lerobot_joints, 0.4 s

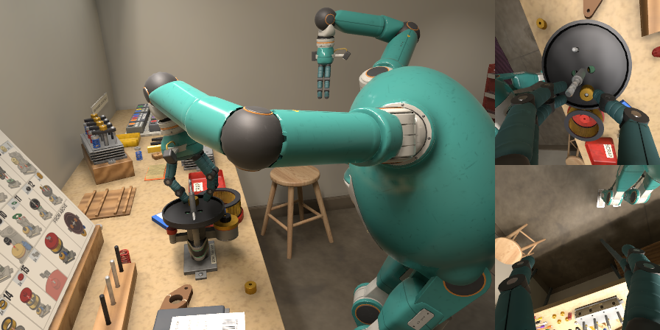R joints 103 135 -53 132 128 -101 -60, 249 -400 1081, 0 0 -100, 0 100 0, 126, tips 0 -75 146, 12 74 147, -12 74 147. L joints 108 80 -70 98 -69 104 49, 462 295 998, -20 -1 -98, 98 6 -20, 38, tips 0 32 147, 12 -23 147, -12 -24 147. Torso joints 417. Base. Camera 125 1020 1374, 27 -89 -37, -96 -26 -6
{"right_j1.pos": 103.0, "right_j2.pos": 134.6, "right_j3.pos": -53.5, "right_j4.pos": 131.8, "right_j5.pos": 127.7, "right_j6.pos": -101.2, "right_j7.pos": -60.3, "right_grip.pos": 100, "right_thumb_x.pos": 0.0, "right_thumb_y.pos": -74.9, "right_thumb_z.pos": 145.6, "right_index_x.pos": 11.5, "right_index_y.pos": 73.6, "right_index_z.pos": 146.7, "right_middle_x.pos": -11.5, "right_middle_y.pos": 73.6, "right_middle_z.pos": 146.7, "left_j1.pos": 107.8, "left_j2.pos": 80.4, "left_j3.pos": -70.4, "left_j4.pos": 98.5, "left_j5.pos": -68.5, "left_j6.pos": 103.5, "left_j7.pos": 48.9, "left_grip.pos": 30, "left_thumb_x.pos": 0.0, "left_thumb_y.pos": 31.7, "left_thumb_z.pos": 146.7, "left_index_x.pos": 11.5, "left_index_y.pos": -23.3, "left_index_z.pos": 146.7, "left_middle_x.pos": -11.5, "left_middle_y.pos": -23.6, "left_middle_z.pos": 146.7, "t1.pos": 416.8, "forward.pos": 0.0, "left.pos": 0.0, "turn_left.pos": 0.0}

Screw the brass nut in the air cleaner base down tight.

{"right_j1.pos": 103.0, "right_j2.pos": 134.4, "right_j3.pos": -53.4, "right_j4.pos": 131.8, "right_j5.pos": 127.7, "right_j6.pos": -101.3, "right_j7.pos": -60.1, "right_grip.pos": 100, "right_thumb_x.pos": 0.0, "right_thumb_y.pos": -74.9, "right_thumb_z.pos": 145.6, "right_index_x.pos": 11.5, "right_index_y.pos": 73.6, "right_index_z.pos": 146.8, "right_middle_x.pos": -11.5, "right_middle_y.pos": 73.6, "right_middle_z.pos": 146.8, "left_j1.pos": 108.0, "left_j2.pos": 77.6, "left_j3.pos": -70.4, "left_j4.pos": 95.7, "left_j5.pos": -68.8, "left_j6.pos": 104.0, "left_j7.pos": 48.5, "left_grip.pos": 21, "left_thumb_x.pos": 0.0, "left_thumb_y.pos": 19.4, "left_thumb_z.pos": 144.5, "left_index_x.pos": 11.5, "left_index_y.pos": -23.4, "left_index_z.pos": 146.6, "left_middle_x.pos": -11.5, "left_middle_y.pos": -24.1, "left_middle_z.pos": 146.7, "t1.pos": 416.8, "forward.pos": -0.3, "left.pos": -0.1, "turn_left.pos": 0.0}
